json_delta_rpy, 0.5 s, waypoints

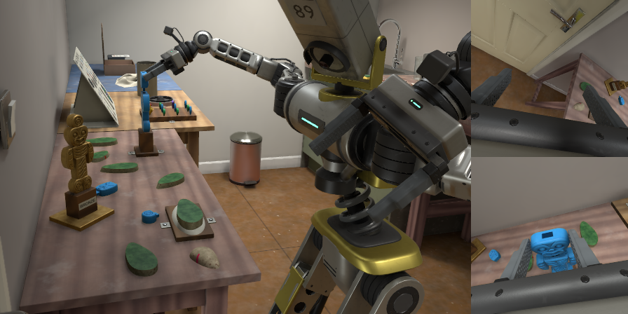R 367 -626 256, 87 -1 -49, -3 -100 -4, 56. L 278 411 316, 72 -14 -68, 14 -93 34, 110. Base. Camera 569 849 514, -31 -89 -33, -95 31 4

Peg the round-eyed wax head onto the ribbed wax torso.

{"right": {"position": {"x": -0.4, "y": -0.4, "z": -11.8}, "rotation": {"roll": 0.2, "pitch": 0.7, "yaw": 0.0}, "grip": 0.42}, "left": {"position": {"x": -0.1, "y": 0.0, "z": 0.0}}}
